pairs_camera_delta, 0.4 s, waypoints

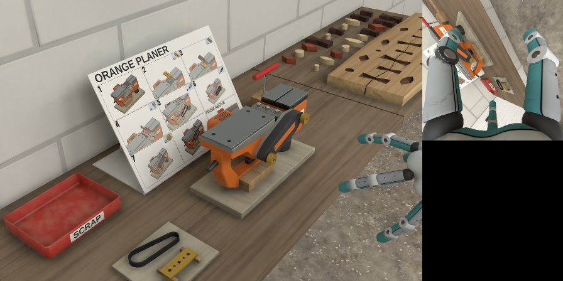R 306 80 809, -42 29 86, -67 54 -51, 158, tips 0 -90 147, 86 -28 147, 53 73 147, -53 73 147, -86 -28 147. Base. Camera 698, 0 -84 -54

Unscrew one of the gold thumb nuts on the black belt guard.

position x=+1 y=+32 z=+21 rotation rx=+0.1 ry=+0.0 rz=+0.0 index index_x=+0 index_y=+0 index_z=+0 little little_x=+0 little_y=+0 little_z=+0 | base forward=+0 left=+0 turn_left=+0.0
